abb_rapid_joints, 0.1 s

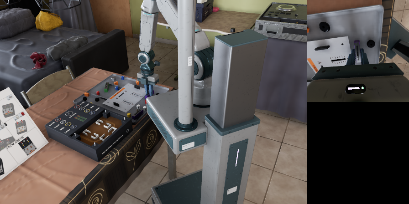R joints -12 44 6 126 -26 10 -84, 431 112 31, 0 -1 -100, -82 -58 0, 15. Torso joints 548. Base. Camera -800 527 842, 78 -28 -56, -37 -93 -6
MoveAbsJ [-12.0,44.4,5.8,126.2,-26.0,10.3,-83.5], vmax, fine, tool0;
g_MoveTo 14.9;
Set_torso [547.8];
Set_base [0.0,0.0,0.0];

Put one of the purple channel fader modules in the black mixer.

MoveAbsJ [-11.5,41.3,7.3,127.4,-25.4,12.5,-84.9], vmax, fine, tool0;
g_MoveTo 0.0;
